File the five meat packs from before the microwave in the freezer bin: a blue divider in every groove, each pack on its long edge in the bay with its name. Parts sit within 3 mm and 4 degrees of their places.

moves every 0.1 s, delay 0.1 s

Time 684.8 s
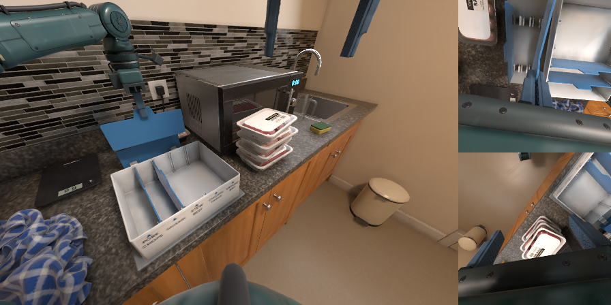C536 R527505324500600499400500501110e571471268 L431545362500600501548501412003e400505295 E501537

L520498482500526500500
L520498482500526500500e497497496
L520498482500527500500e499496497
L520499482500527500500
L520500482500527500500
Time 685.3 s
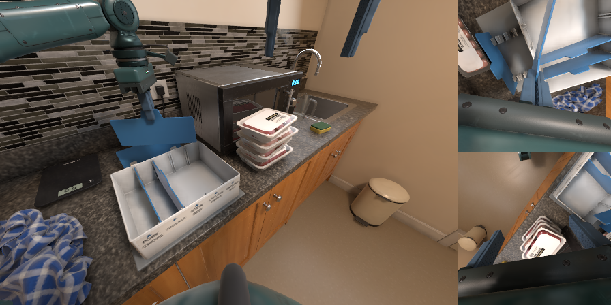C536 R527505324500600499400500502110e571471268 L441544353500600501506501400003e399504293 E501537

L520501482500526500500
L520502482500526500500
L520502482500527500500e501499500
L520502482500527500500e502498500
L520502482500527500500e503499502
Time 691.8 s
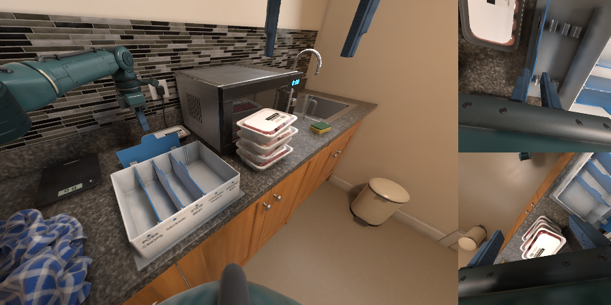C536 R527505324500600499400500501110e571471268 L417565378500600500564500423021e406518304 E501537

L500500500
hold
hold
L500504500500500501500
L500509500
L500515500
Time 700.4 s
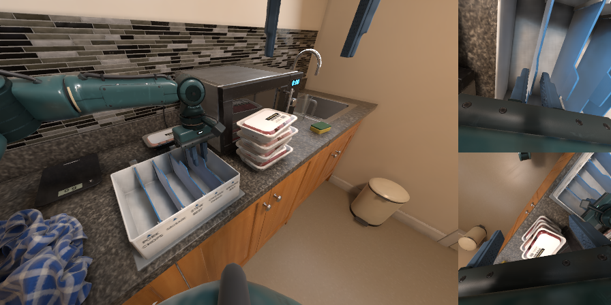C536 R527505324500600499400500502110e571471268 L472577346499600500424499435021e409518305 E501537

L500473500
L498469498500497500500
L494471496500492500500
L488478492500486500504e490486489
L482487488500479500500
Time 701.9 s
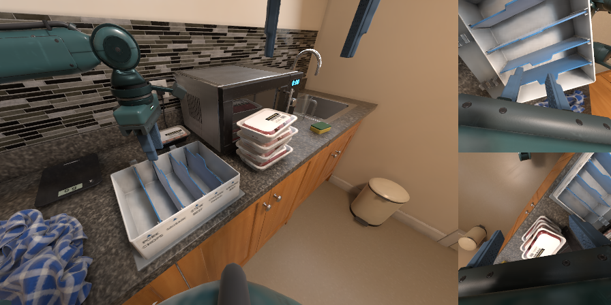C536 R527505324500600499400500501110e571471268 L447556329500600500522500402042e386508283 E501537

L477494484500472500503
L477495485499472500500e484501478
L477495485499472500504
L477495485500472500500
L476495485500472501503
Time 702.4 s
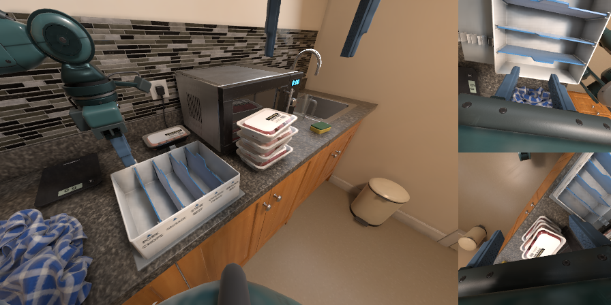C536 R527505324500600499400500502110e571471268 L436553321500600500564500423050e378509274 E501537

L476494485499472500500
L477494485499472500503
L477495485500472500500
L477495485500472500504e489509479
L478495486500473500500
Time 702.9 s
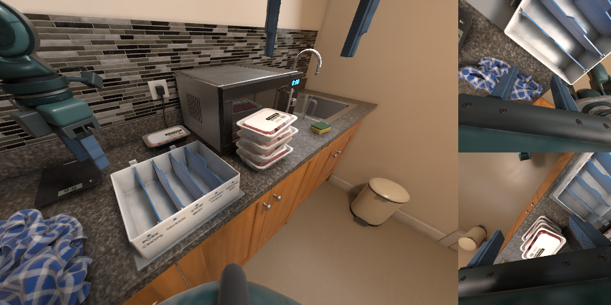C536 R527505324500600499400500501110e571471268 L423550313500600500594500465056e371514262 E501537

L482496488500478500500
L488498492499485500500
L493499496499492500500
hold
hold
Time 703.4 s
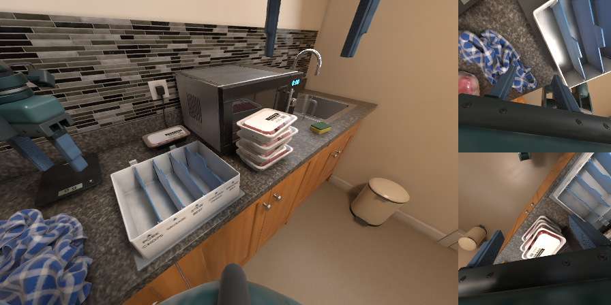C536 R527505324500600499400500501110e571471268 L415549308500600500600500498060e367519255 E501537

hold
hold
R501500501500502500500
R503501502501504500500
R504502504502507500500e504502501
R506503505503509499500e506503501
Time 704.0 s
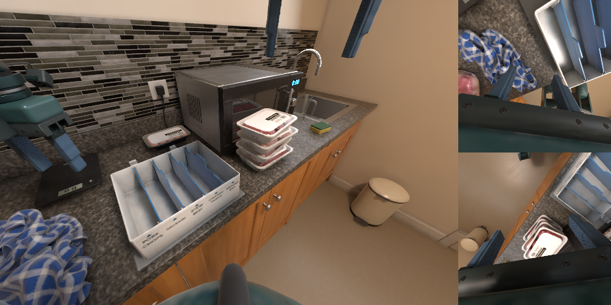C536 R528505325500600500400500507110e571471268 L415549308500600500600500499060e367519255 E501537

R508504507503512499500e507503502 L500499500
R510504508504515500500e509503501
R511504510505518500500e511503501
R513505511506520500500e512504501
R514505512507522501500e513505501
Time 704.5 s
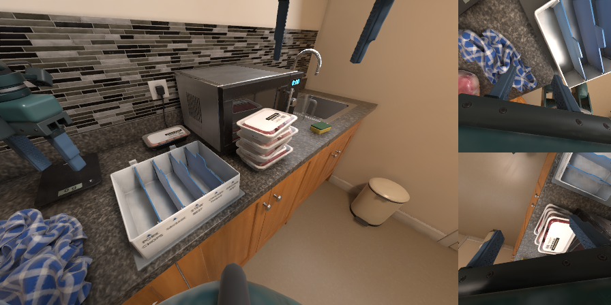C536 R533507330502600508407499535110e576473268 L415548308500600500600500499060e367519255 E501537

R515506513508524501500e515506501
R516505515509526502500e515506501
R518505516510528503500e516507501
R518505516510529505500e517508500
R518505517511530506500e518509500
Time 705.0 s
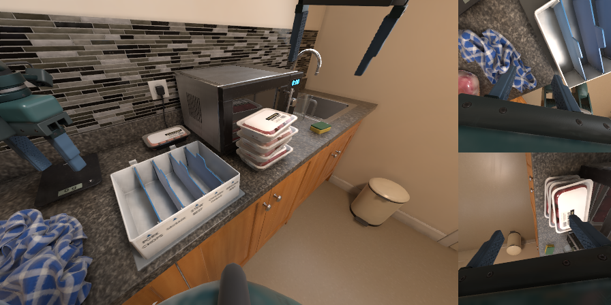C536 R540510337505598521430488571110e583475269 L415548308500600500600500499060e367519255 E501537

R518505517512530507500e519510500
R519503517514531509500e520511499
R519502517515531511500e520511498
R519501517515531512500e519512499
R518500517515531514500e518512499
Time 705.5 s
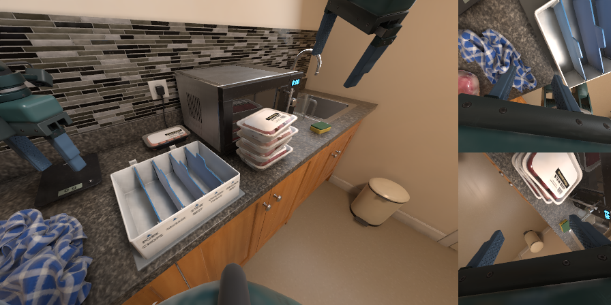C536 R550512346507591541481461590110e593481269 L415548308500600500600500499060e367519255 E501537

R517499516515530516500e518513498
R517498515516529517500e518513497
R516497514516528518500e518514497
R515495513516526519500e517514497
R514494512516524520500e517514496
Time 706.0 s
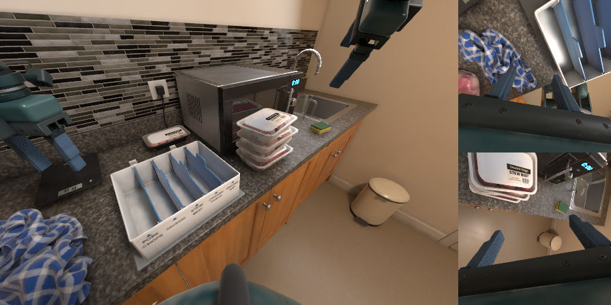C536 R559510355508578563547442566110e604489268 L415548308500600500600500499060e367519255 E501537

R514493511516523521500e516514495
R513493509515521521500e515514495
R512493508515519521500e514514495
R511492507515517521500e513513495
R510491505514515520500e512512495
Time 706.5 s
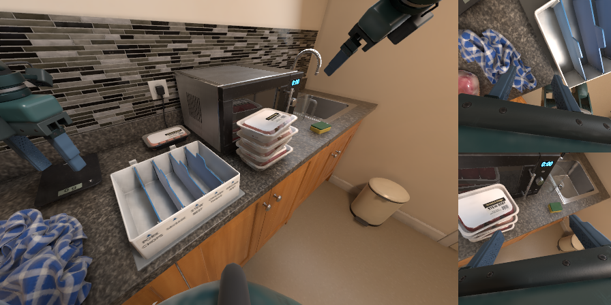C536 R565507359508563578583453530110e610495266 L415548308500600500600500499060e367519255 E501537

R509491504512513519500
R508492504511511519500
R507492503511509517500
R506493501509508515500
R505494501508507514500
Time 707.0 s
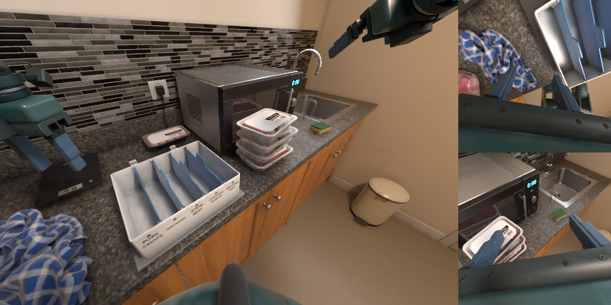C536 R570502362506547588599483502110e616501263 L415549308500600500600500499060e367519255 E501537

R504495501507505511500
R504495500506504509500
R503496500504503507500
R501498500503502505500
R501499500
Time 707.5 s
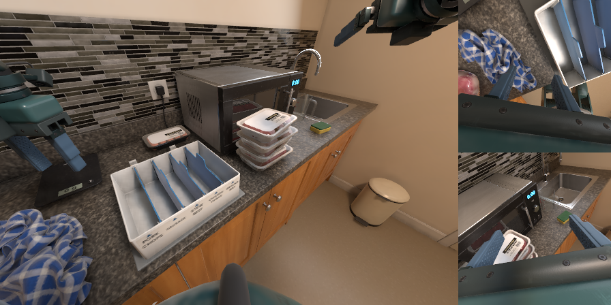C536 R571500362506539592600499494110e618504262 L415549308500600500600500499060e367519255 E501537

hold
hold
hold
B499501500
B497504503
B492510506
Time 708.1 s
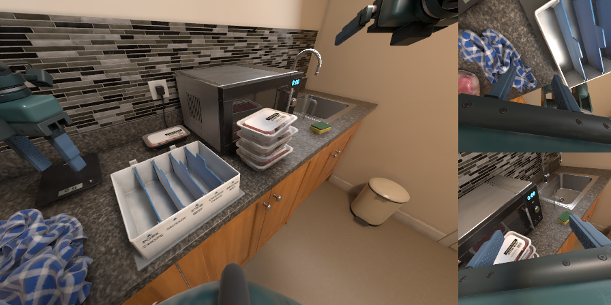C536 R572500362506539592600500494110e619504262 L415549308500600500600500499060e367519256 E501537

B487516510
B482522514
B478527517
B474531519
B472534521
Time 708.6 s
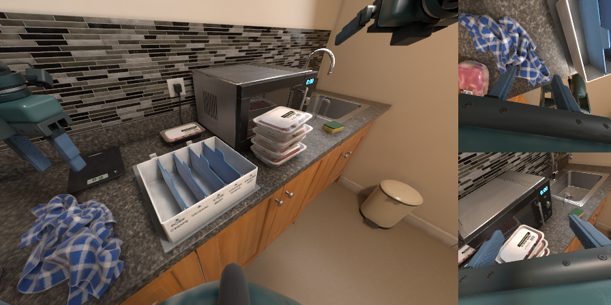C536 R572500362506539592600500494110e620504262 L415548308500600500600500499060e369519257 E501537

B471535522
B471535522
B471535522
B472533521
B475530519
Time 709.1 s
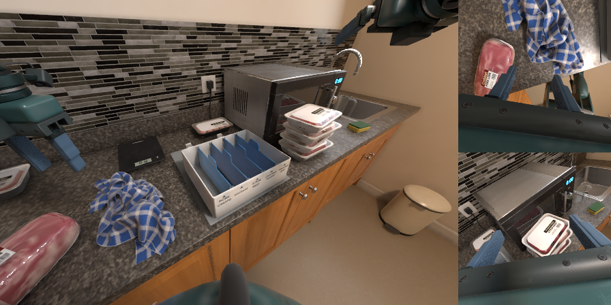C536 R572500362506539592600500494110e621504262 L415549308500600500600500499060e369519258 E501537

B479526516
B483521513
B488515510
B493509506
hold
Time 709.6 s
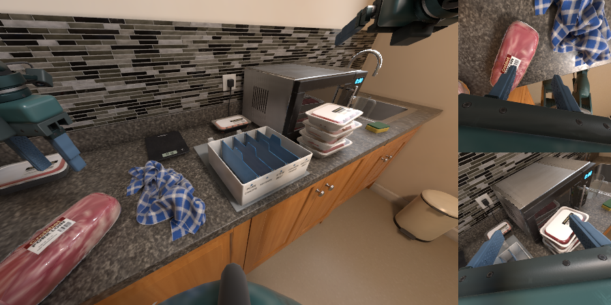C536 R572500362506539592600500494110e619504262 L415549308500600500600500499060e368519256 E501537

hold
hold
hold
hold
R505506502
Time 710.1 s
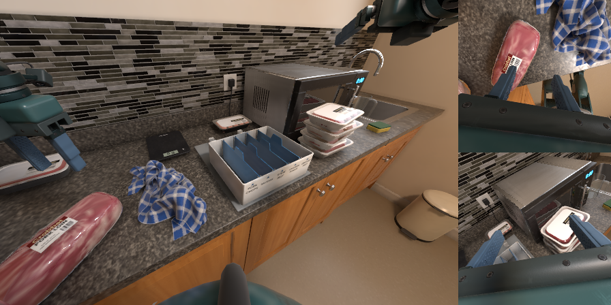C536 R572500362506539592600500494110e619504262 L415549308500600500600500499060e367519255 E501537

R513513505500500500490
R524525509
R533534512499499500483
R540542515
R543544515499499500491
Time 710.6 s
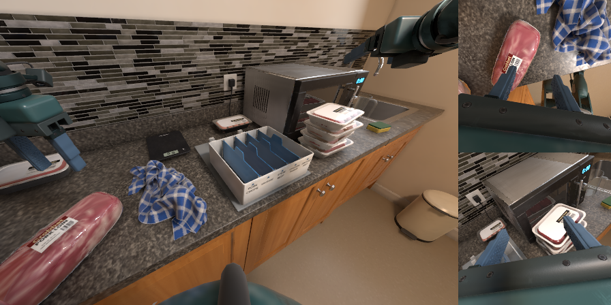C536 R583512366505540592600500495092e623512260 L415549308500600500600500499060e367519255 E501537

R543545515e510524490
R543544515499500500491
R542544515499499500500
R543545515499499500492
R541543515
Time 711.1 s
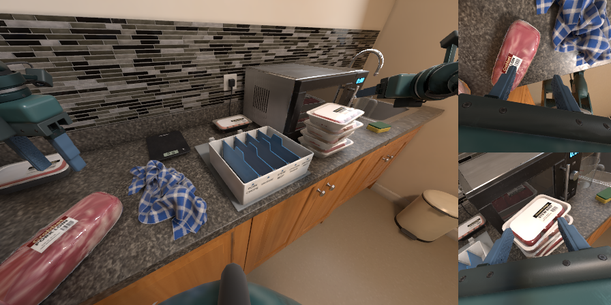C536 R605535374504541591600500496070e628525255 L415549308500600500600500499060e367519255 E501537

R536538513499500500500
R527528509
R517517506
R508508503
R503503501500500500497
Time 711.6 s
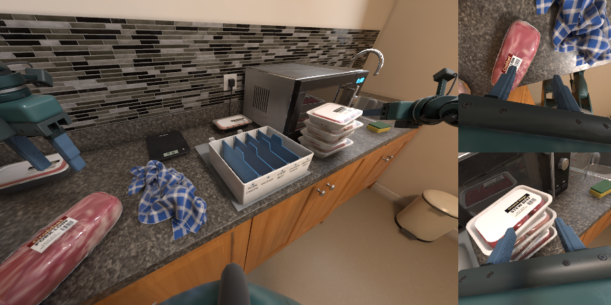C536 R620551380503542591600500496066e629529256 L415549308500600500600500499060e367519255 E501537

R500500500
hold
hold
hold
R496501506498499500500
R491502514496499500500
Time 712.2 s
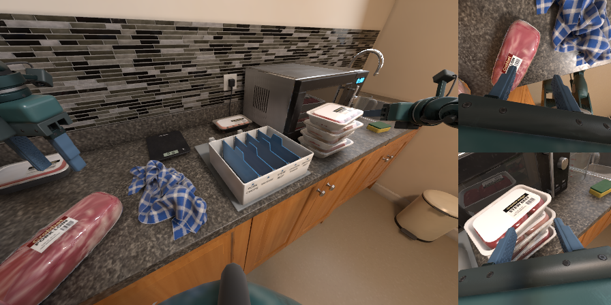C536 R620551380503542591600500496063e629529256 L415549308500600500600500499060e367519255 E501537

R483504526493499500500
R477506536490499500500
R474507543489498500500e470479553
R473507544488498500500
R474507541489499500500
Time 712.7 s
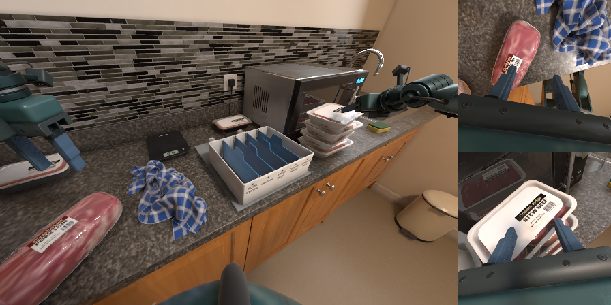C536 R609554397501556583600500499063e620522274 L415549308500600500600500499060e367519255 E501537

R476510535490499500500
R484514524494499501500
R492516512
R501515500500502500500
R506514491500503500500
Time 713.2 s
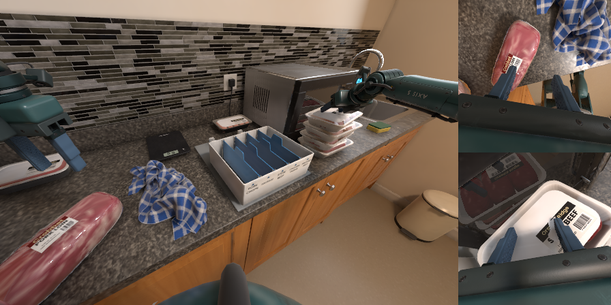C536 R601560410500565576600500500063e604522293 L415549308500600500600500499060e367519256 E501537

R511512482500506501500
R516511476500508501500
R519511472499509501500
R519510471498509501500e519500477
R515502478496507500500e512500484
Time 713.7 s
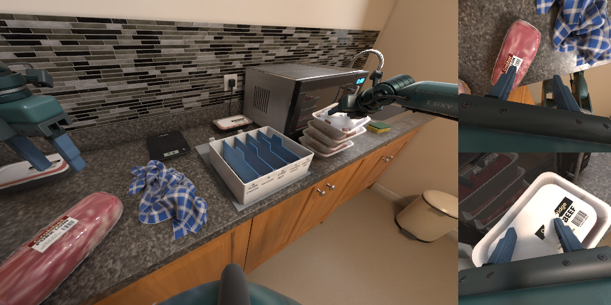C536 R606560399507562578599503488064e614520283 L415549308500600500600500499060e368519256 E501537

R511492486494505500500e504497493
R509485488494505504500
R507481486494506510500
R508484481493509519500
R509490477493512526500
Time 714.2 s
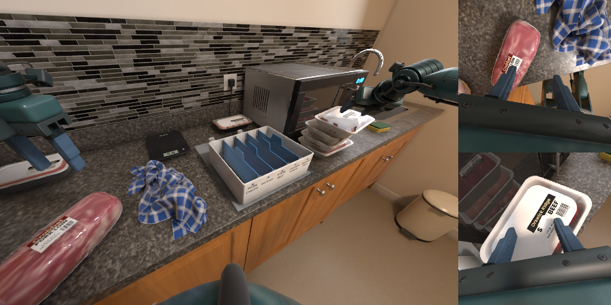C536 R610554393508570571597511479063e615518279 L415548308500600500600500499060e367519256 E501537

R512495475493515530500
R512498475493515531500
R512503476493514530500
R512509476492514530500
R512512477492514529500
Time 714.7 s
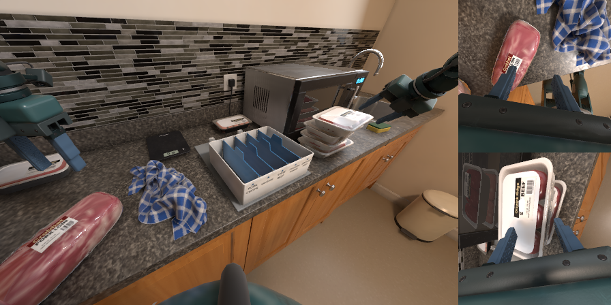C536 R617552380485577562570553451063e620521273 L415549308500600500600500499060e367519255 E501537

R511512479493513526500
R508508485495509519500
R506506490497506512500
R503503496499503506500
hold
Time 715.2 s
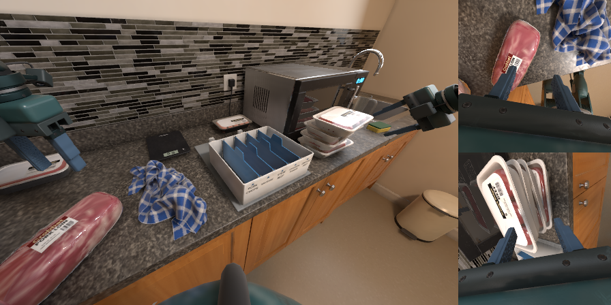C536 R621557372468575558537567435063e625527267 L415549308500600500600500499060e367519255 E501537

R500500500
hold
hold
hold
hold
R499497503501497496500
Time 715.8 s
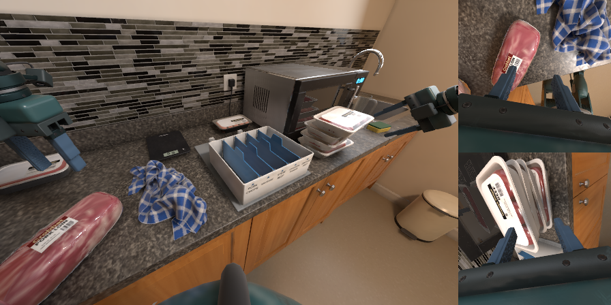C536 R621557371468574559537567435063e625527266 L415549308500600500600500499060e367519255 E501537

R497494508502494492500e495492508
R495489514504489485500e491487512
R494485520507484478500e489487517
R492484524508481474500
R490486526508480473500
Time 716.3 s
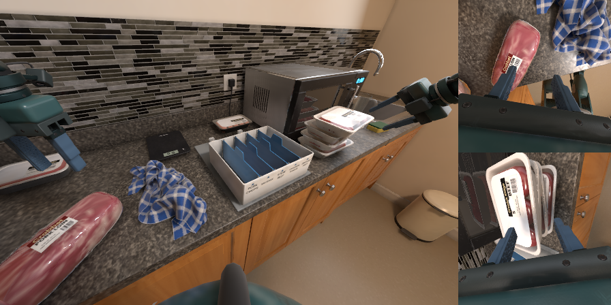C536 R619552378476577559564559450063e620522274 L415549308500600500600500499060e367519255 E501537

R487494529508480472500
R484502532509481472500
R480510534509481472500
R479514535509481473500
R481517530507484478500
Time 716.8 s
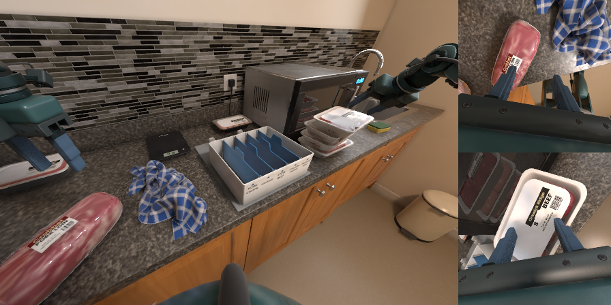C536 R612551393491576565595526484063e613520283 L415549308500600500600500499060e367519255 E501537

R486519523506488483500
R492519513504493490500
R498519504503498496500
R505513493503506500500
R509510486502512501500
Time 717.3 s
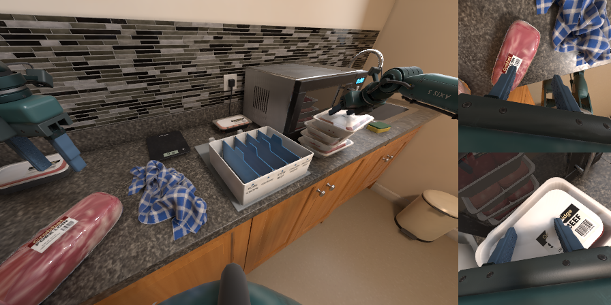C536 R605560403497570571600500504063e610523289 L415549308500600500600500499060e367519256 E501537

R510503485499511501500
R509492487497508502500e502488492
R508486488495507504500
R507480487494507509500
R509482481494511518500
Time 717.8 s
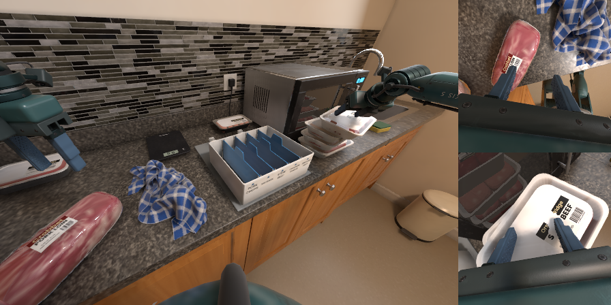C536 R609556396506571570599504487063e613518282 L415548308500600500600500499060e367519255 E501537

R511489475493515525500
R513494473493517529500
R512497473493517530500
R512502474494517530500
R513507475493517530500
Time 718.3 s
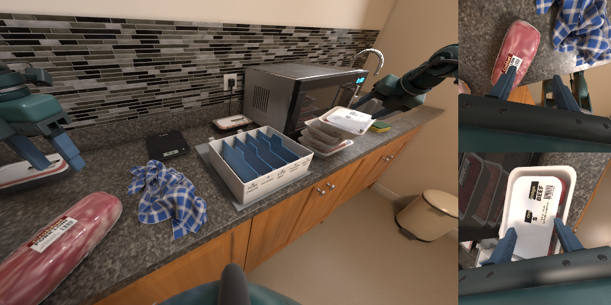C536 R615551385491578562583540461063e617519276 L415548308500600500600500499060e367519255 E501537

R513511476493516529500
R512512478494515527500
R509510484496511520500
R505506490497507513500
R502503495498504506500
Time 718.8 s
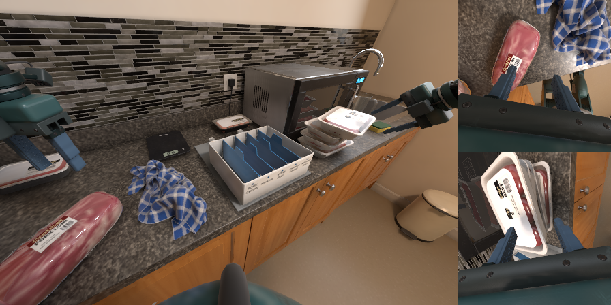C536 R621556373469575558540566437063e624526267 L415548308500600500600500499060e367519256 E501537

hold
hold
hold
hold
R500502502502500501500
R500505504505500503500
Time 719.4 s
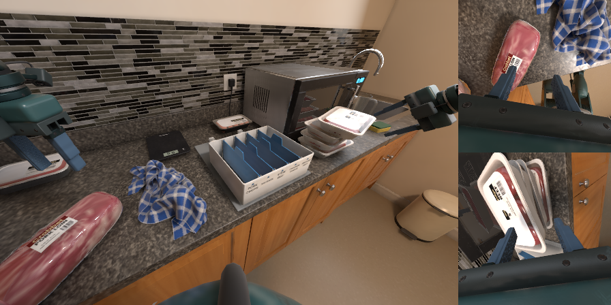C536 R621557372467574559536567435063e625526267 L415548308500600500600500499060e367519255 E501537

R499510507510500505500
R499514510514500507500
R499515512516500508500
R499515513516500509500
R498514513517500509500
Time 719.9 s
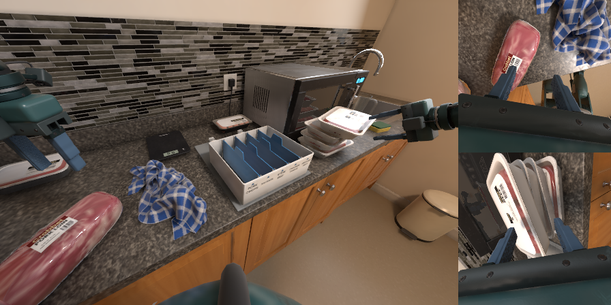C536 R621564377459553574526585453063e627534263 L415548308500600500600500499060e367519255 E501537

R498513513517501509500
R496508515517501509500
R494504517517501508500
R493501515514500507500
R494500512510500505464
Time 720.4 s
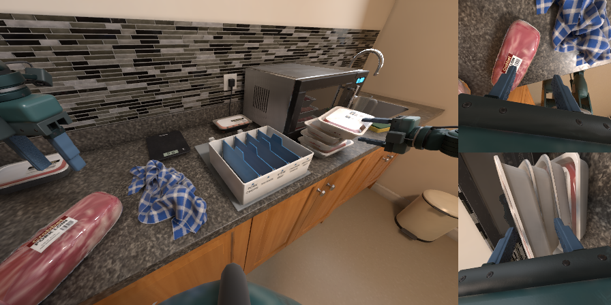C536 R618568385454523586511597480063e626544266 L415548308500600500600500499060e367519255 E501537

R496497506506500502500
R498495502503500500500
R499492500502500499500
R499490500502500498500
R499489499502500498500
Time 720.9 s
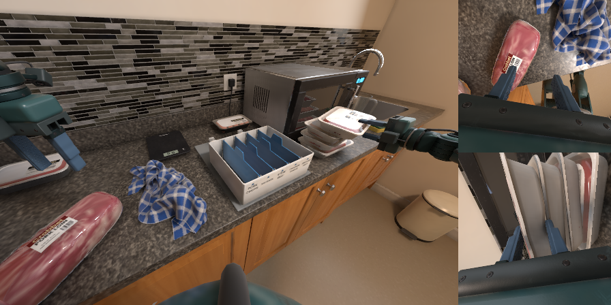C536 R617565387454517587510598486033e626545266 L415548308500600500600500499060e367519255 E501537

R499491499
R500494499501499499500
R500496500501499500493
R500498500501500501504e500497501
R499497500
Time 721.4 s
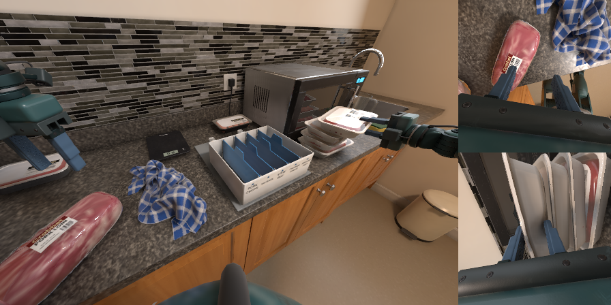C536 R617563387454518587512598487031e626544266 L415548308500600500600500499060e367519255 E501537

hold
hold
hold
hold
R500499499502500500500
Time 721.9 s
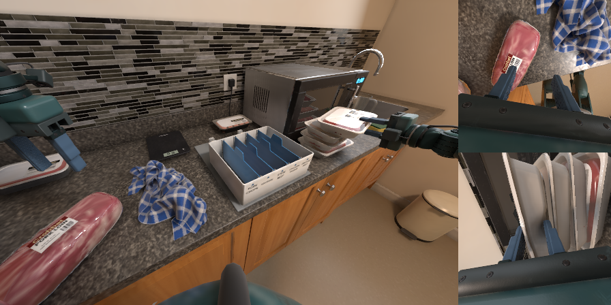C536 R617563387454517587512598487031e626544266 L415549308500600500600500499060e367519255 E501537

hold
R500498500501500500504
R499496501499500499500
R497493501497500497500
R496490502493500493500
